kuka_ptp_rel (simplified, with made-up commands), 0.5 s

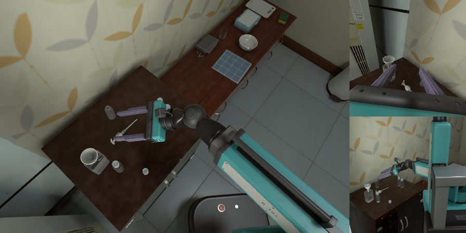R joints -37 81 9 -116 48 -80, 497 553 208, 10 90 -42, 99 -10 3, 81. Torso joints 661. Camera 215 426 896, 41 -9 -91, -8 -100 6

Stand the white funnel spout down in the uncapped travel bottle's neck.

PTP_REL {A1 -3.15, A2 1.77, A3 31.7, A4 -5.24, A5 12.68, A6 -0.57}
